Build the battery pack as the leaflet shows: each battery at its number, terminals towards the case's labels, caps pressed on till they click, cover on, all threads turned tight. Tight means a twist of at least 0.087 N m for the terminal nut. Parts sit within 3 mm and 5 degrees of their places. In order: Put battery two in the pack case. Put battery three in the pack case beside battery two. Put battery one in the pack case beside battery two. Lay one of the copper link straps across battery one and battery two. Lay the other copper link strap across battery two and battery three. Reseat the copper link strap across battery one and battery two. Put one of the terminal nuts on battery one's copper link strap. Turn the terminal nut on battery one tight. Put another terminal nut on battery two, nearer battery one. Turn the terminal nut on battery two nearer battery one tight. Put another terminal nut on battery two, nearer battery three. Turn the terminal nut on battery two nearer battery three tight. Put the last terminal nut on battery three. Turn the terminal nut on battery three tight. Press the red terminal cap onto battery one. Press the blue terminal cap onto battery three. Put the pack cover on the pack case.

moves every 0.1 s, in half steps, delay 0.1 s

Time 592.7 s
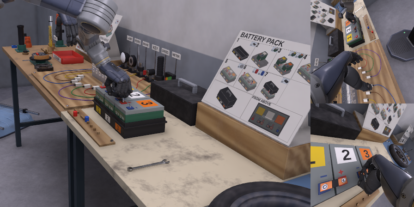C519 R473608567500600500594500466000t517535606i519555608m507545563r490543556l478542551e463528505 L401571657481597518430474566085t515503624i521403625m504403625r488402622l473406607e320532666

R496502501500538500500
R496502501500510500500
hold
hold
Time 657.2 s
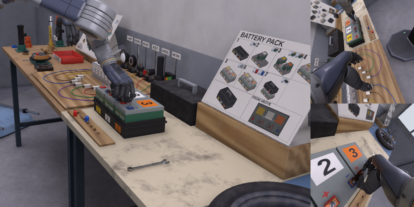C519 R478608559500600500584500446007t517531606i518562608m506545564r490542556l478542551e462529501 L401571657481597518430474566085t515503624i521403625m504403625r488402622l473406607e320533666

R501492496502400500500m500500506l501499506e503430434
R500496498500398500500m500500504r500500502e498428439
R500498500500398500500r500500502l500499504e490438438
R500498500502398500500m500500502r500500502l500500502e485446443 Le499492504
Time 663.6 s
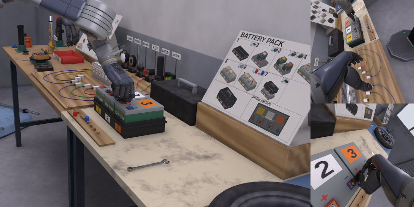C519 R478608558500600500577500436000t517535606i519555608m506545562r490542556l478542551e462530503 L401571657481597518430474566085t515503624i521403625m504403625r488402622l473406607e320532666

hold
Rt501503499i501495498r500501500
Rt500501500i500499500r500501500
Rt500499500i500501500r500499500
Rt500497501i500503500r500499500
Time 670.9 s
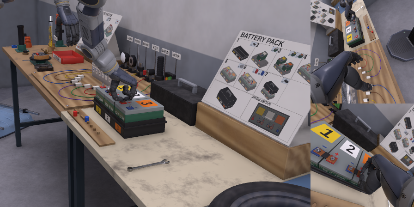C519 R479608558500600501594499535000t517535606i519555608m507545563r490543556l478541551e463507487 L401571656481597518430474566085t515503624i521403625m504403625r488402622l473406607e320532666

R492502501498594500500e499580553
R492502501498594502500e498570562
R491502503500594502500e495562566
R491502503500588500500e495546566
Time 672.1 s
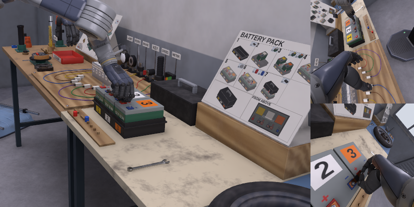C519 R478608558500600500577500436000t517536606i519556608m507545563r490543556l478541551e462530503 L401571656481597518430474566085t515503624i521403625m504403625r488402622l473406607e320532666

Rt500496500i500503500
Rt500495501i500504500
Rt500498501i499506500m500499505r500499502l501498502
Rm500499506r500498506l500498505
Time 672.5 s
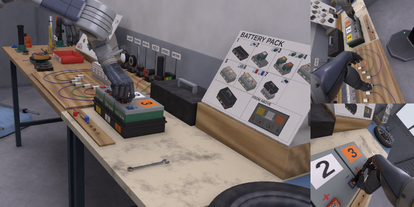C519 R477608559500600500577500436006t517531606i518560608m507545563r490543556l478541551e462531503 L401571657481597518430474566085t515503624i521403625m504403625r488402622l473406607e320532666

R498500498500496500500m500500506r500498504l500499504
R500496498500462500500i500500499m500500506r500498507l500501504
R502490498500422500500m500499505l501500504e510452453
R503490496500404500500i500499500m499499504r500499505l501499504e510434441
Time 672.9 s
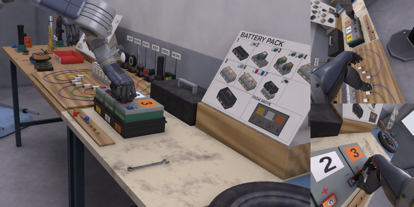C519 R478608559500600500588500453008t517531607i518564608m507544571r490540562l478540556e462529501 L401571657481597518430474566085t515503624i521403625m504403625r488402622l473406607e320532666

R501492496500400500500e504428436
R500494498502398500500e498426441
R500498500502398500500m500500501e485446431
R500498502502398500500
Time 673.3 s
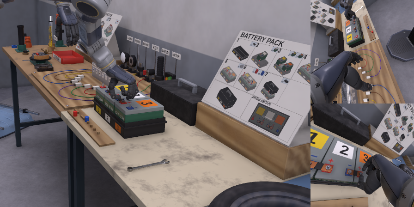C519 R478607558500600499596500527007t517531607i518563608m506543573r490540566l479539559e463514488 L401571656481597518430474566085t515503624i521403625m504403625r488402622l473406607e320532666

R500498502502398500500
R502498500502398500500
R502498502502398500500
R501496504502398500500
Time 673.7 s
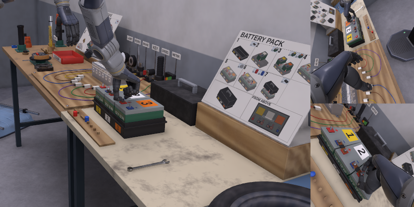C519 R478607559500600499549501587007t517531607i518563608m506543574r490540566l479539559e462500482 L401571656481597518430474566085t515503624i521403625m504403625r488402622l473406607e320532666

R501496504502398500500e514476553
R499496504502398502500e511518532
R496500501500398502500e509552518
R496500499500398500500e510570516
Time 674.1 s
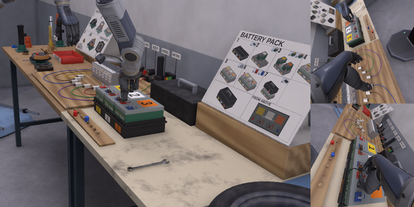C519 R478606560500600500473500596007t517531607i518563608m506543574r490540566l479539559e465495492 L401571657481597518430474566085t515503624i521403625m504403625r488402622l473406607e320532666

R498500500500400500500e506580527 Le504498501
R498498500500400500500e506578548
R496500499498400502500
R496502501498400502500
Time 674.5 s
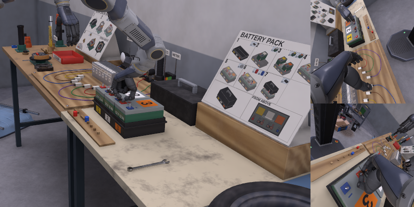C519 R478607559500600500414500550007t517531607i518563608m506543574r490540566l479539559e466510497 L401571656481597518430474566085t515503624i521403625m504403625r488402622l473406607e320532666

R495502505500398500500
R493506503500398500500e493524590
R494508501500402500500
R496506501500436500500
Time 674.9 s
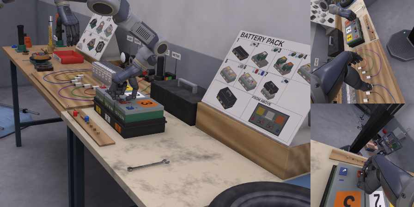C519 R478608559500600500403500476007t517531607i518563608m506543574r490540566l479539559e466515517 L401572657481597518430474566085t515503624i521403625m504403625r488402622l473406607e320532666

R498500502
hold
R498500500500500500500
hold
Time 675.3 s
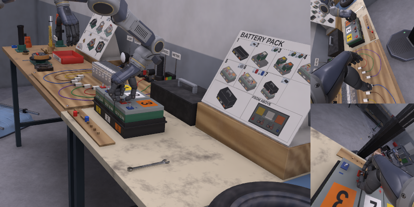C519 R478608560500600500409500458007t517531607i518563608m506543574r490540566l479539559e465515523 L401571657481597518430474566085t515503624i521403625m504403625r488402622l473406607e320532666

hold
Rt500503500i500496500
Rt501505500i501495500
R498498498i501494500
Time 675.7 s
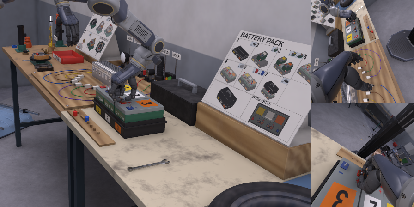C519 R477608560500600499409500458004t517533607i518561608m506543574r490540566l479539559e465515523 L401571657481597518430474566085t515503624i521403625m504403625r488402622l473406607e320532666

Rt500503500i501494500
Rt500497500i501494500
Rt500497499i500499499
Rt500500498i500498498m500500499
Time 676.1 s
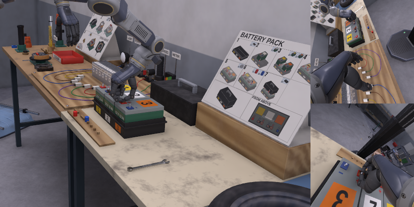C519 R477608560500600499409499458000t518534607i519556609m506543574r490540566l479539559e465515523 L401571657481597518430474566085t515503624i521403625m504403625r488402622l473406607e320532666

Rt500503498i500497497m500500497r500500498l500501498
Rr500500497l500500497
Rt500503499i501495498m500500497
R498500498500504500500t500504499m500500497r500500497l500500498
R500500498500536500500i501494497m500500497r500500497l501501498
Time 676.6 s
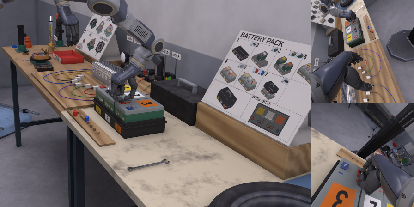C519 R477608560500600500409500458000t518535605i519556608m506543571r490540563l479539557e465515523 L401571657481597518430474566085t515503624i521403625m504403625r488402622l473406607e320532666

R500500500500572500500t500506498i501493497m500500497l501501498
R502500498502590500500t501506498m500500497r500500497l501501498
R502500498502594500500m500500497l500500498
R502502498500594500500m500500497r500501497l500500498
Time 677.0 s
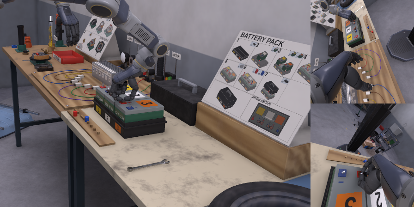C519 R478608560500600500400500502000t517535606i519556608m506544567r490540560l479540554e466516513 L401571657481597518430474566085t515503624i521403625m504403625r488402622l473406607e320532666

R500502498500594500500
R501502496500594500500m500501498l500501498
R501502496500592500500t501506497m500501498r499501499
R499502496500592500500e480474426
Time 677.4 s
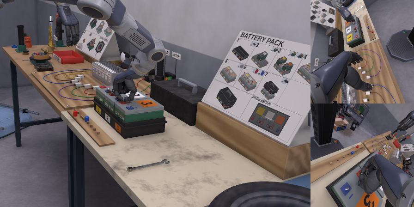C519 R478608560500600499426500567000t517535606i519555608m506544564r491541558l479540552e464515493 L401571657481597518430474566085t515503624i521403625m504403625r488402622l473406607e320532666

R499502496500594498500
R499502496500594498500r500501499l500501500
R497502495500590500500
R497502495500568500500
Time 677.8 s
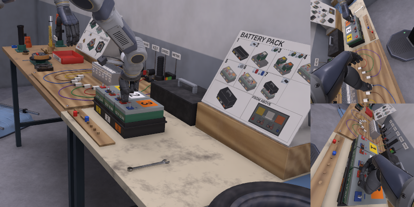C519 R479608560500600499488501599000t517535606i519555608m506545563r490541557l478541551e461507480 L401571656481597518430474566085t515503624i521403625m504403625r488402622l473406607e320532666

R495502495500542500500
R494502497500530500500
R494502497500528500500
R494502497500526500500
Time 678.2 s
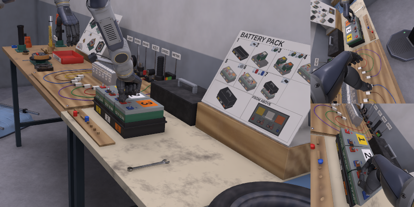C519 R479608559499600500527500596000t517535606i519555608m506545563r490542556l478542551e463498485 L401571657481597518430474566085t515503624i521403625m504403625r488402622l473406607e320532666

R494500499500526500500
R494500499500538500500e507488530
R494500499500562500500e505510517
R494500499498584500500e504538501
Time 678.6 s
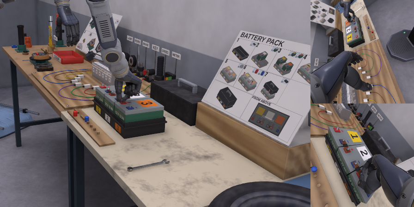C519 R479608559500600501550499587000t517535606i519555608m506544563r490542556l478542551e464494491 L401571656481597518430474566085t515503624i521403625m504403625r488402622l473406607e320532666

R492502499498592500500e498580477
R492502499498592502500e488616472
R492502499498592502500e490612500
R492502499498592502500e497588540
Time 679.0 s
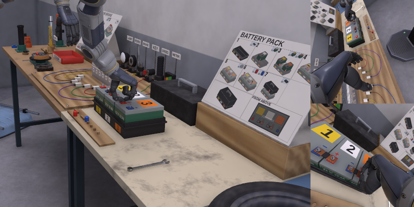C519 R479608558500600501593499537000t517535606i519555608m506544563r490542556l478542551e463509486 L401571656481597518430474566085t515503624i521403625m504403625r488402622l473406607e320532666

R492502501498592502500e500572559
R491502503498592500500e498566564
R491502503500592500500e493560566
R493502503500578500500e496538560
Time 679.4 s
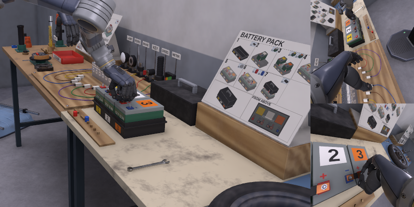C519 R478608558500600500595500467000t517535606i519555608m506544563r490542556l478542551e462526496 L401571657481597518430474566085t515503624i521403625m504403625r488402622l473406607e320532666

R493502503500542500500
hold
R495502503500500502500
hold
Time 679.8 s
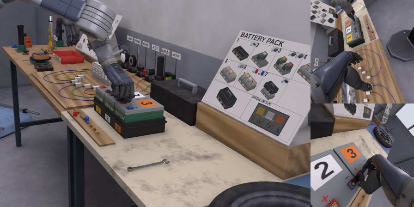C519 R478608558500600500577500436000t517535606i519555608m506544563r490542556l478542551e462531503 L401571657481597518430474566085t515503624i521403625m504403625r488402622l473406607e320532666

hold
Rt502504498i501496498
Rt500501500i500499500
Rt500499500i500501500
Rt500497501i500503500
Rt500495501i500504500
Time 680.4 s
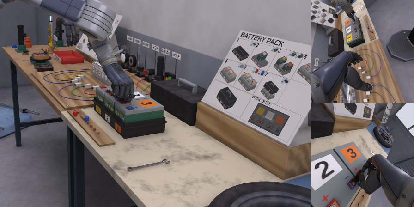C519 R478608558500600500577500436001t517534606i518557609m506544563r490542556l478542551e462531503 L401571657481597518430474566085t515503624i521403625m504403625r488402622l473406607e320532666

Rt500496500
Rt500498500i499503500
R498500498i500501500
R500498498500488500500
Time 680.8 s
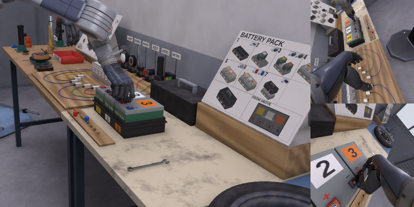C519 R477608559499600500577500436006t517531606i518561609m506544563r490542556l478542551e462531503 L401571657481597518430474566085t515503624i521403625m504403625r488402622l473406607e320532666

R500498498500456500500e508470477
R503498496500430498500
R501498496502420500500i499502500m500499502r500499502l500499501e506450452
R500498498502418500500i499502499m500499506r500500503l500500503
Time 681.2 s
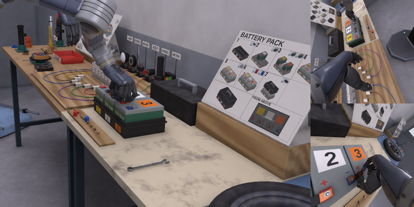C519 R478608559500600500595500469006t517531606i518561609m506544563r490542556l478542551e463526498 L401571657481597518430474566085t515503624i521403625m504403625r488402622l473406607e320532666

R500500498500418500500t500501500m500498507r500499503l500499504e500446449
R500500500500418500500t501501500i500500499m500499507r500499507l501498506
R500500500502416500500m500500505r500499505e487460443
R500500500502430500500m500500502r500500504l500499502
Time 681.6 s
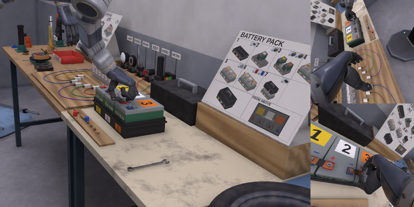C519 R478609559500600499595501531005t517532606i518562608m506542571r490540562l478540557e463514488 L401571657481597518430474566085t515503624i521403625m504403625r488402622l473406607e320532666

R500498498502464500500m500501502r500500502l500500502
R500498498502490500500m500501502r500500502
hold
Rl501499501
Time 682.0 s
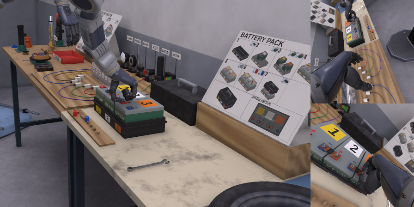C519 R478609558500600500584500554006t518532606i518562608m506543573r490540566l478540559e461509482 L401571656481597518430474566085t515503624i521403625m504403625r488402622l473406607e320532666

hold
hold
R500498498
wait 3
R498488500
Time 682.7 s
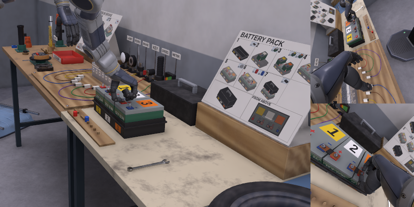C519 R479609558500600500585500553006t518532606i518562608m506543574r490540566l479539560e461509482 L401571657481597518430474566085t515503624i521403625m504403625r488402622l473406607e320532666

R498476500500502500500
R500464498
R500460498500504498500
R498466498
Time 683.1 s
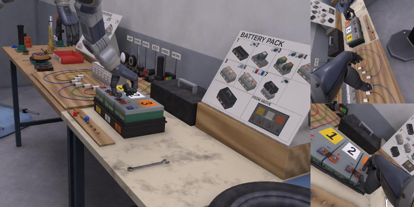C519 R479603558500600500585500552006t518532606i518562608m506543574r490540566l479539560e461506481 L401571657481597518430474566085t515503624i521403625m504403625r488402622l473406607e320532666

R498476500500502500500
hold
R498496500
hold
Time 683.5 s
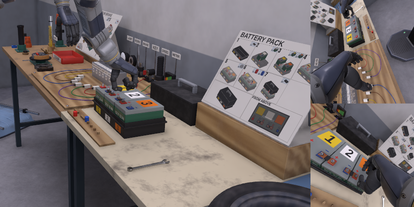C519 R479599559500600500586500551006t518532606i518562608m506543574r490540566l479539560e461502481 L401571657481597518430474566085t515503624i521403625m504403625r488402622l473406607e320532666

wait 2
Rt500496504i500503505m500500504
Rt500485514i500517516m499504521
Rt501468518i502532518m498525543
Rt500465513i504536510m499555545
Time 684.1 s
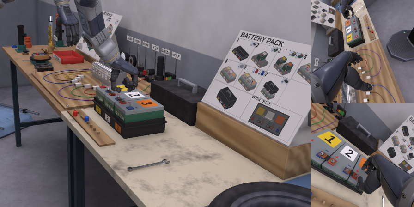C519 R479599559500600500586500551020t518524616i517573620m506544587r490540566l479539560e461502481 L401571657481597518430474566085t515503624i521403625m504403625r488402622l473406607e320532666

Rt498472504i506526501m500553529
Rt497485499m502539509
Rt497492498m502518500
hold
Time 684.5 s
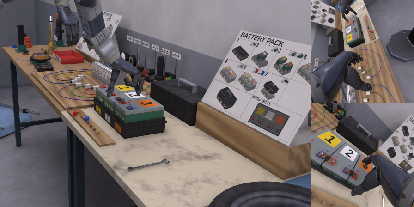C519 R479599559500600500586500551096t516489624i523605624m506603626r490540566l479539560e461502481 L401571657481597518430474566085t515503624i521403625m504403625r488402622l473406607e320532666

hold
Rt500505501i500493501m500495500
Rt500512501i500486501m500488500
Rt500513501i500486500m500488500
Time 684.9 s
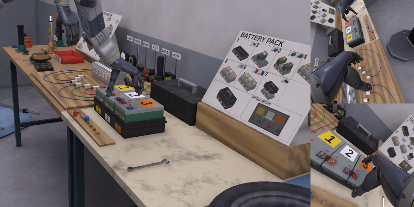C519 R479599559500600500586500551092t515493624i523598626m507601625r490540566l479539560e461502481 L401571657481597518430474566085t515503624i521403625m504403625r488402622l473406607e320532666

Rt500513500i500489500m500488500
Rt500512500i500488500m500488500
Rt500513500i500487500m500488500
Rt500513500i500488500m500488500
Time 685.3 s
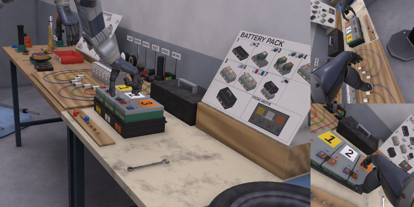C519 R479599559500600500586500551064t515507624i523584626m506587625r490540566l479539560e461502481 L401571657481597518430474566085t515503624i521403625m504403625r488402622l473406607e320532666

Rt500512500i500488500m500488500
Rt500510500i500488500m500488500
Rt500509500i500488500m500488500
Rt500509500i500495500m500489500
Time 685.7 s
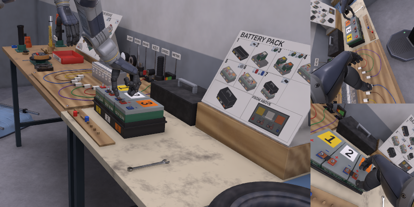C519 R479599559500600500586500551035t515521624i523569625m506573625r490540566l479539560e461502481 L401571657481597518430474566085t515503624i521403625m504403625r488402622l473406607e320532666

Rt500508500i500496500m500495500
Rt500503500m500496500
Rt500501500i500499500m500499500
Rt500503499i500497499m500497499r500500499l500500499
Rt500502500i501500500m500499500r500499500
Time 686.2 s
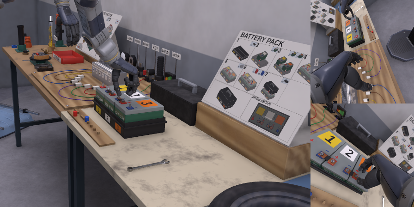C519 R479599559500600500586500551020t515529624i523563625m506564625r490540566l479539560e461502481 L401571657481597518430474566085t515503624i521403625m504403625r488402622l473406607e320532666

Rt500503499i500498499m500498499r500500499
Rt501506498i500497499m500497499r500500498l500501498
Rt500500501i500501500m500501500r500500501l500500501
Rt500498501m500501501r500500501l500500501
Rm500502501
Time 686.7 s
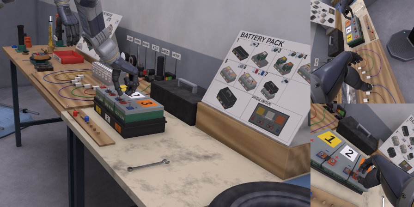C519 R479599559500600500586500551014t515532624i524561625m506562624r490540565l479539559e461502481 L401571657481597518430474566085t515503624i521403625m504403625r488402622l473406607e320532666

hold
hold
R496510499t500503500m500499500
R492518501t500507498i499498499m500497499r500500499l500500499
R494520501t500502500i499500500m500499500r500501500l501500500
